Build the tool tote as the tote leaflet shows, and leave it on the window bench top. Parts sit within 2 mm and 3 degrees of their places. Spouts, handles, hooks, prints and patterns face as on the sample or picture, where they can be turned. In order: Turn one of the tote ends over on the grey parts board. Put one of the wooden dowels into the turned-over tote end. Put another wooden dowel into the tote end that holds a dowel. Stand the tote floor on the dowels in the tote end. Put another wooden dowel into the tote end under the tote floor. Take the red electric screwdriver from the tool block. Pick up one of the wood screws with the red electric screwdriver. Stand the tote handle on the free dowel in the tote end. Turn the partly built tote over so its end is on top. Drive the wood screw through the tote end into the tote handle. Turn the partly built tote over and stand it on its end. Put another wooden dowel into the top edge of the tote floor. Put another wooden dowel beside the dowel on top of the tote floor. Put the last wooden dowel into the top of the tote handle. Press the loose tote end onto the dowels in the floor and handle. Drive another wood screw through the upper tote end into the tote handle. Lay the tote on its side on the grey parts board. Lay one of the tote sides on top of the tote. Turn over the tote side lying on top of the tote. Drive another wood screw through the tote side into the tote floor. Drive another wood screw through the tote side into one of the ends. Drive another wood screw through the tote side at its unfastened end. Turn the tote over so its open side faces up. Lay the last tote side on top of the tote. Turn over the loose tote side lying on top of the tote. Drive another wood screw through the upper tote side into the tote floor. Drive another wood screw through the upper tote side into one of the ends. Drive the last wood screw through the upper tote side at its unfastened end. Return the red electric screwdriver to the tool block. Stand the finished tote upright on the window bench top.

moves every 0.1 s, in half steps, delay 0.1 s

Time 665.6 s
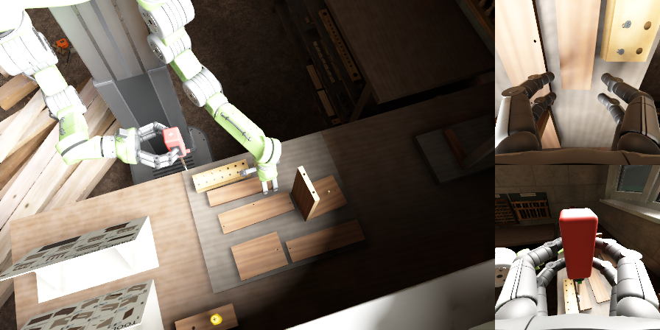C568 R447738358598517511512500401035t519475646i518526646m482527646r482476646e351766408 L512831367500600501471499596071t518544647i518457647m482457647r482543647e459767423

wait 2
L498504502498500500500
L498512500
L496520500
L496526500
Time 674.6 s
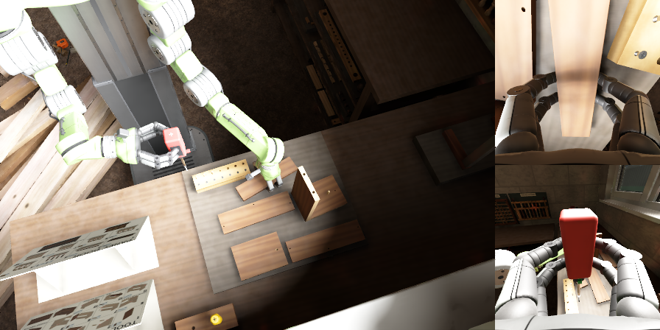C568 R447738358598517511512500401035t519475646i518526646m482527646r482476646e351766408 L514840371500600500449500586053t519534646i518465646m482465646r482534646e460769425

L482416500498500502500
L474396498
L474384498500500504500
L478380500500500506500
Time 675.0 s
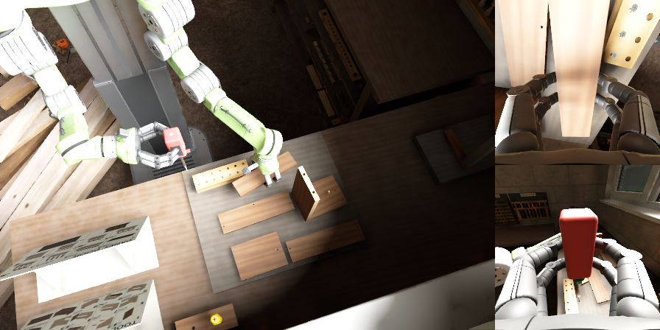C568 R447738358598517511512500401035t519475646i518526646m482527646r482476646e351766408 L511823370499600499449500586053t519534646i518465646m482465646r482534646e458765426

L490382506496498510500
L506390510488494516500
L520406512478490522500e526452502
Re500498500 L528422516468486527500e532466509
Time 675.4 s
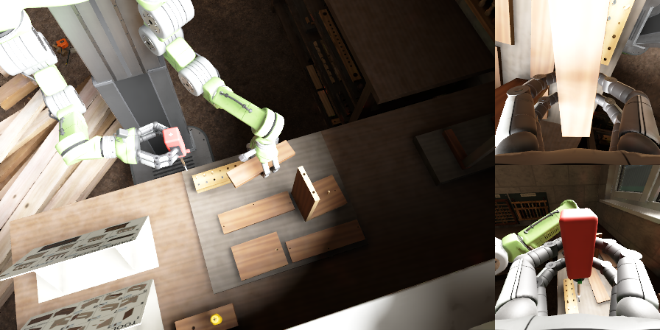C568 R446738358598517511512500401035t519475646i518526646m482527646r482476646e351766408 L509799371493600495447501585053t519534646i518465646m482465646r482534646e459753426

L536438519459482529500e536480515
L542454519457478529500e536494519
L546462517455474529500e534502521
L546470515456472527500
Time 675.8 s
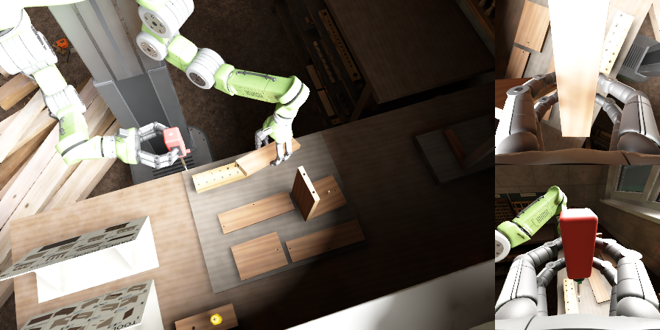C568 R447738358598517511512500401035t519475646i518526646m482527646r482476646e351765408 L516786373476591466436511576053t519534646i518465646m482465646r482534646e465749429

L550478513456470523500
Rt499540477i501447468m501448468r501551466 L552484513458468521500
L554492513458464519500
Ri501447468m501448468r501551466 L556496509458462517500
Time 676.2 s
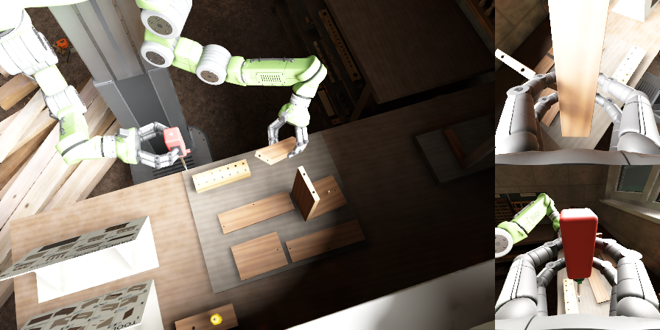C568 R447738358598517511512500401035t518475646i518526646m482527646r482476646e351766408 L527780375471570434418518555053t519534646i518465646m482465646r482534646e471751434

L556504505460462517500
L558508501460460515500
L556514497462456515500
L556518493462456513500
